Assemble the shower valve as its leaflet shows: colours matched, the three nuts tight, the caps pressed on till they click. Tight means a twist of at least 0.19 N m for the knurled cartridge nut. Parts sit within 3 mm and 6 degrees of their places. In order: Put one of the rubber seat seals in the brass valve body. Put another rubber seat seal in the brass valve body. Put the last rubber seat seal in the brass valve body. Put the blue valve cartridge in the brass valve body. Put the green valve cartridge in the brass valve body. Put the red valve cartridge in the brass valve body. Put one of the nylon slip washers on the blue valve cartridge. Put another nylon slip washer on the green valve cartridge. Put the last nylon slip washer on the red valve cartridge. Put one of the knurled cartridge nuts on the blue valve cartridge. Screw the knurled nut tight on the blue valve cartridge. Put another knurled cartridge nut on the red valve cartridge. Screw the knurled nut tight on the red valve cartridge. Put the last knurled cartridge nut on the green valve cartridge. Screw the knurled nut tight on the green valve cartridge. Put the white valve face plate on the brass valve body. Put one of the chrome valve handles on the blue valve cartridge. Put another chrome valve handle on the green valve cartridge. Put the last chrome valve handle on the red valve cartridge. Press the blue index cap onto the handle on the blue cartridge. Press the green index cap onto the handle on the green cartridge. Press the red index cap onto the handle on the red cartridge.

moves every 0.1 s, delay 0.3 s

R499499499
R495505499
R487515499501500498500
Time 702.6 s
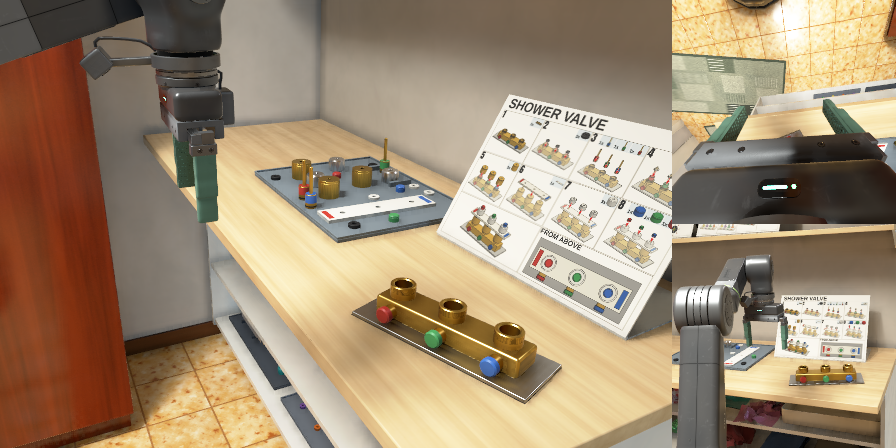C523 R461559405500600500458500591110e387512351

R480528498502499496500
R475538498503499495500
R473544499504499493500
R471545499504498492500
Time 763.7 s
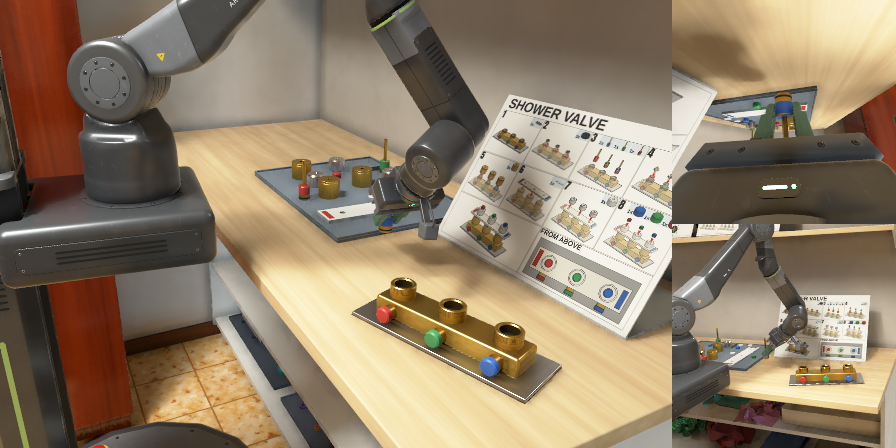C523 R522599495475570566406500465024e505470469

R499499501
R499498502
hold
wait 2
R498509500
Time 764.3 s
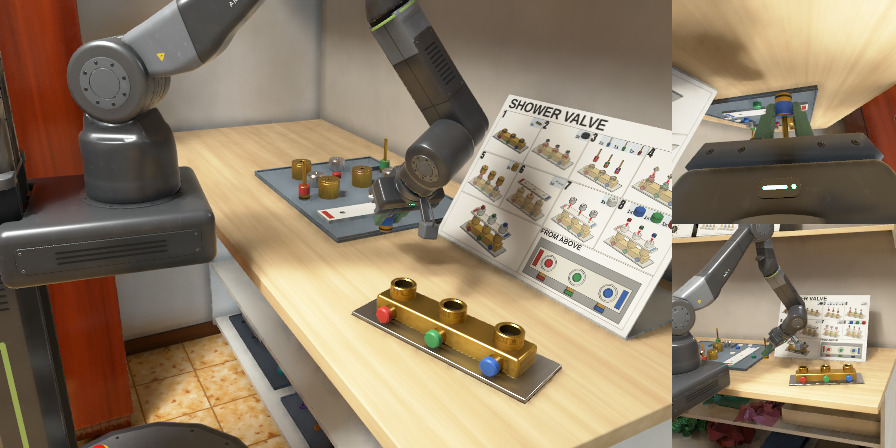C523 R522599495475571566406500465024e504470469

R498519500
R499522500
R499519499
R499514500
R499510500500500500515
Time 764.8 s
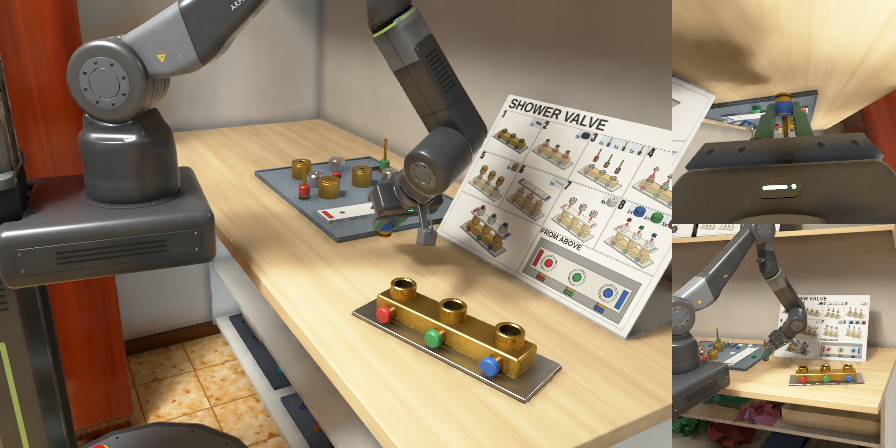C523 R522606495475570566406500465024e508475469

hold
R499501500
hold
hold
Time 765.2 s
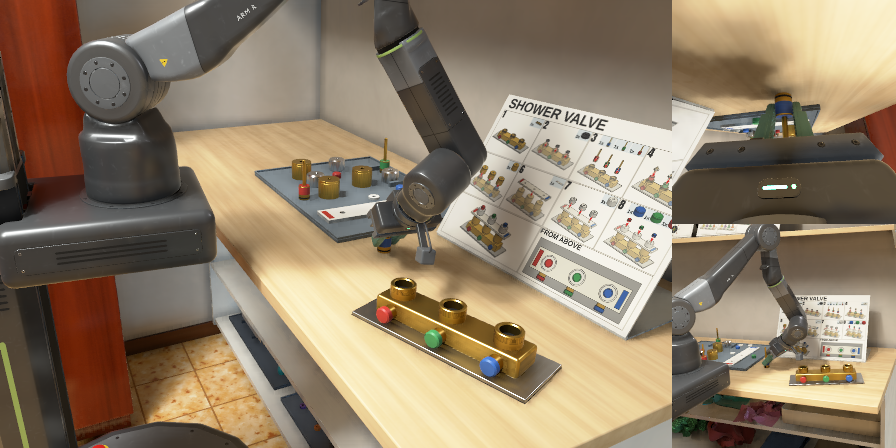C523 R522610495475570567406500465024e511479469

hold
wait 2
R499483501
R499467501
R498460500
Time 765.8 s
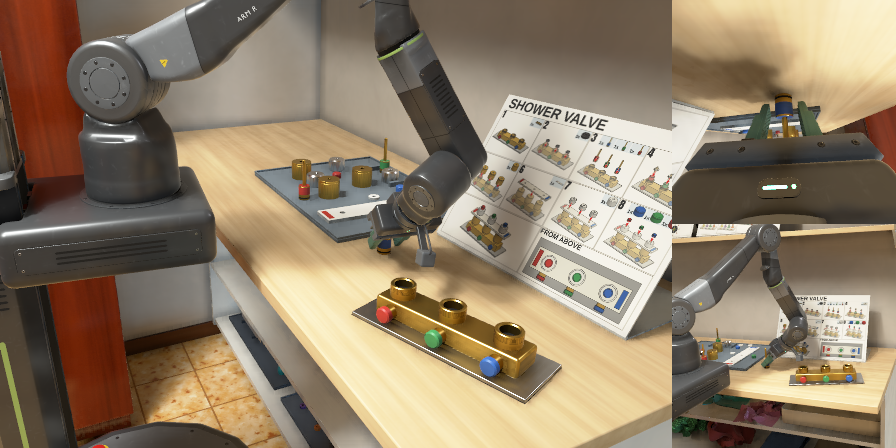C523 R522611495475570566406500465039e511480469

R499462500
R499462500
R499463501500500500503
R500469501499505500500
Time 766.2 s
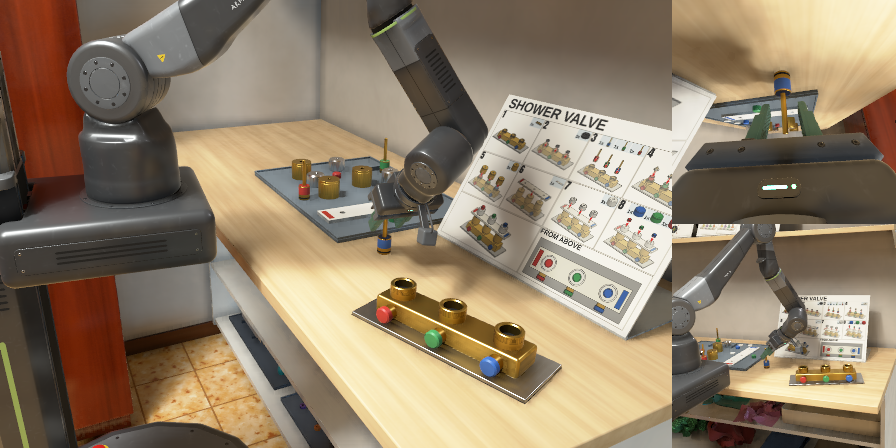C523 R522598495475570566406500465039e502467469

R501478501499510500500
R501486501498515499500
R502492501497517499503
R501495501496518499503
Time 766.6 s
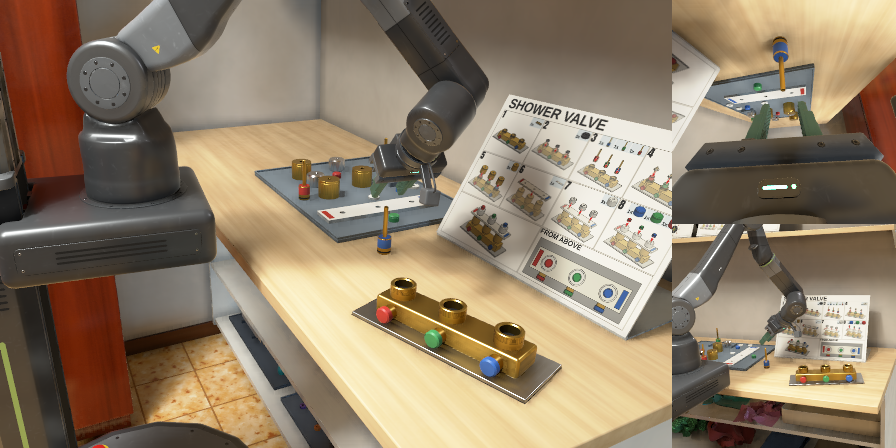C523 R522584495479571567405500470039e493457469

R502497501496518499503
R501498501495517500495
R501499500495517500500
R501499500495518500500
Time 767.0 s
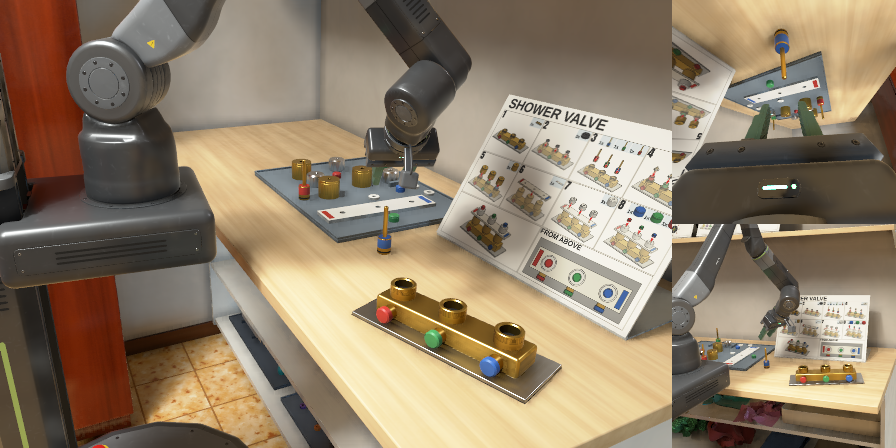C523 R524580496499575566400500498042e486451469

R501499500495518501500
R501499500494517501500
R501500499494517501500
R501500499495517502500
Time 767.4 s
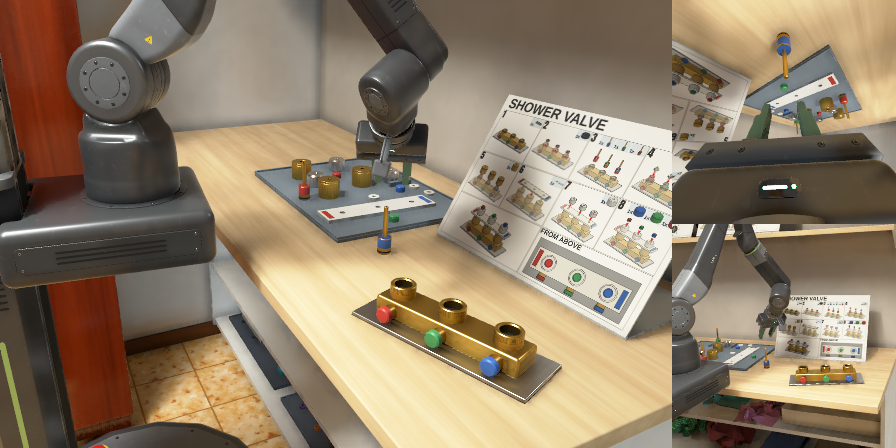C523 R525580496513579560402500521037e480447472

R500500499495517502500
R500500499495517502500
R500500499495517503500
R500501499495517504500
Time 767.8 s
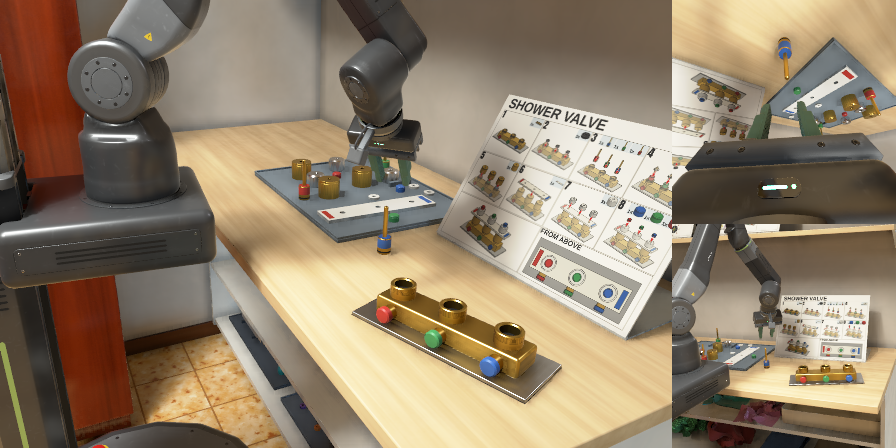C523 R525581495524584548411500546037e475443475

R499501499495517504500
R499501498495518504500
R498501498495518505500
R499501499496517505500
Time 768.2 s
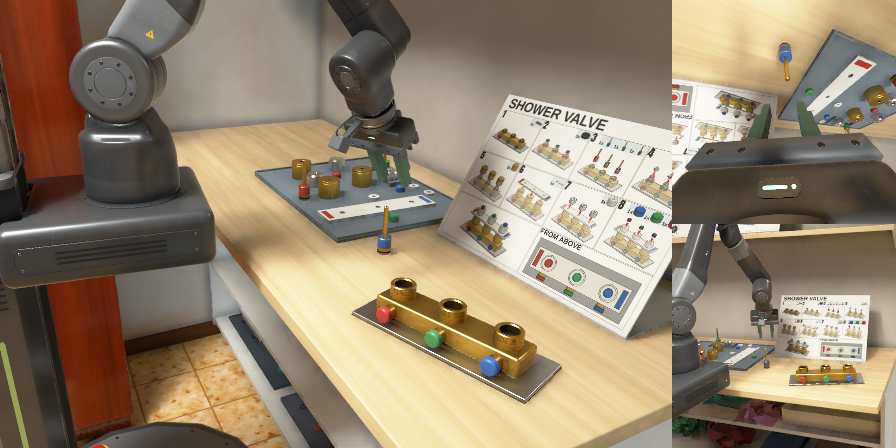C523 R526581495530589535426499567037e472442481

R499501499496517505500
R498501499496518505500
R498501499497518505500
R498502499498518505500
